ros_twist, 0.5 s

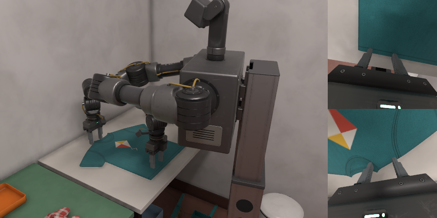R 646 -109 45, 0 0 -100, 23 97 0, 55. L 278 -21 45, 0 0 -100, -24 -97 0, 55. Base. Camera -73 954 764, 28 -87 -40, -95 -31 1

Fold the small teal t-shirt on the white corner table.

right_twist: {linear: {x: -0.001, y: 0.008, z: -0.045}, angular: {x: 0.00, y: 0.00, z: 0.02}}
right_gripper: {position: 0.055}
left_twist: {linear: {x: 0.004, y: 0.005, z: -0.045}, angular: {x: 0.00, y: 0.00, z: 0.00}}
left_gripper: {position: 0.055}
cmd_vel: {linear: {x: 0.000, y: 0.000}, angular: {z: 0.000}}
